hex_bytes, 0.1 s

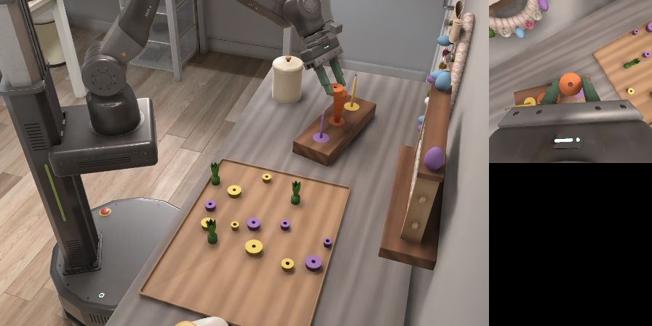R 237 720 1177, 41 82 -41, -71 0 -71, 43. Base. Camera 934, -1 64 77, 100 1 0

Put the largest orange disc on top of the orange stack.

7C17077C08408027A2B1F800800800
